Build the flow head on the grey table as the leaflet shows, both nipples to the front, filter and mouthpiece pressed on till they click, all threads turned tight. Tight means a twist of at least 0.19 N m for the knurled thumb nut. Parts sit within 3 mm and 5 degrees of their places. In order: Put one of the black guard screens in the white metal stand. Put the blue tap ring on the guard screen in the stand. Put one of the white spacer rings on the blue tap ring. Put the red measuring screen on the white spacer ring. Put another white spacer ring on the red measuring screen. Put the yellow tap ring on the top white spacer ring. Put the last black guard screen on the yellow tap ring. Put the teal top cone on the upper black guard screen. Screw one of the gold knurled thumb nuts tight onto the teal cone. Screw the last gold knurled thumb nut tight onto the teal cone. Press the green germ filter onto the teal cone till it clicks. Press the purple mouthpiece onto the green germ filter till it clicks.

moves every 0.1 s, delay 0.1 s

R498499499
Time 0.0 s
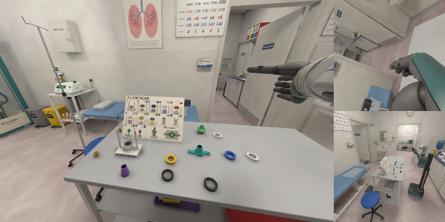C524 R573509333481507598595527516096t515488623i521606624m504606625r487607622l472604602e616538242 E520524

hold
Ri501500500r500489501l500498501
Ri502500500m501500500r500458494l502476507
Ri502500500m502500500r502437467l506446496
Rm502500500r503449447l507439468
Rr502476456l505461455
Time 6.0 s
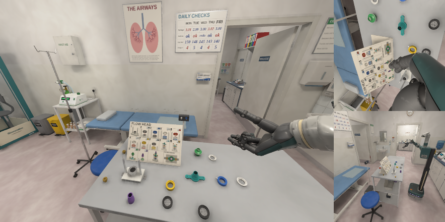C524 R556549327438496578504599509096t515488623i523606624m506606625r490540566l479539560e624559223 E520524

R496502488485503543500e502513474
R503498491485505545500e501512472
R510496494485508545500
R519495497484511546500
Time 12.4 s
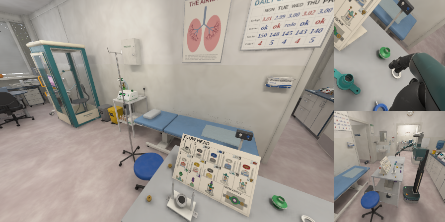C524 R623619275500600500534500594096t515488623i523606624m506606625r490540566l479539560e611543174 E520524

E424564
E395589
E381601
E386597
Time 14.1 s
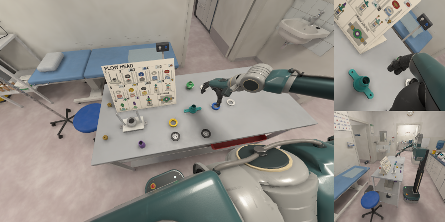C558 R554615339500600500438500578092t515492624i523599625m506601625r490540566l479539560e619533265 E480558

R457528466500464500500t500502500i501500500m500498500r500501500
R457528466501464501500t500505501i500497501m500496500r500500499
R457529466500464501500t500512501i500494501m500493500r500500497l500500498
R457528466500464500500t500498500i500502500m501500500r500500501l500500501
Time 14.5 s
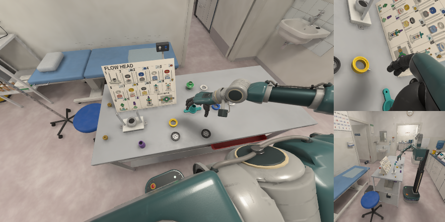C558 R537627325500600500407500538080t515500626i523595626m506597626r490540565l479539559e619544274 E480558

R457528467500464500500t500495499m500502500r500500501l500500501
R458529468501465500500t500491498
R462530470500468500500
R473526478500478500500
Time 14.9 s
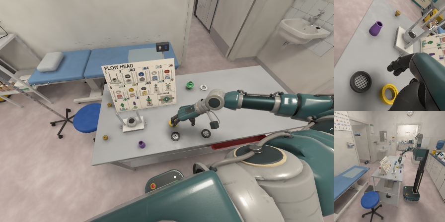C558 R520639313500600500401500489088t515495625i524599626m506599626r490540566l478539560e613564286 E480558

R484521487500488500500
R493514493500494500500
R497508496
R499503498500499500500
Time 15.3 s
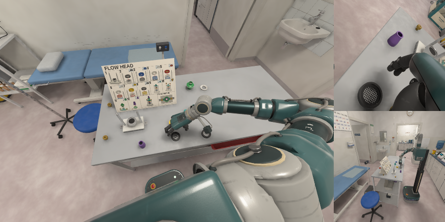C558 R516646309500600500403500477089t515495624i524599626m506599626r490540566l478539560e610571290 E480558

hold
hold
R499487499
R499474499
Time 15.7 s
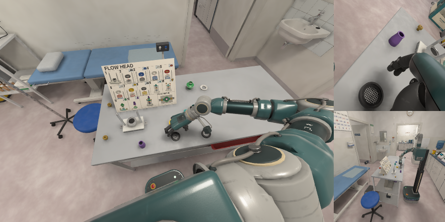C558 R516644309500600499403500476089t515495624i524599626m506599626r490540566l478539560e610571290 E480558

R499468499
R499472498
R499483499
hold
